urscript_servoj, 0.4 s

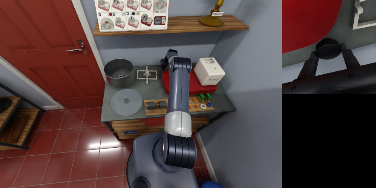R joints 14 80 30 9 45 -18, 799 -166 68, 44 0 -90, 2 100 0, 50. Torso joints 539. Base. Camera 14 145 773, 57 -6 -82, -11 -99 0
servoj([0.2520, 1.3900, 0.5190, 0.1498, 0.7894, -0.3142])
rq_move(138)
set_torso([0.539])
set_base([0.000, 0.000, 0.0000])

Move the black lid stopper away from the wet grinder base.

servoj([0.2425, 1.1883, 0.7449, 0.1728, 0.7794, -0.3689])
rq_move(161)
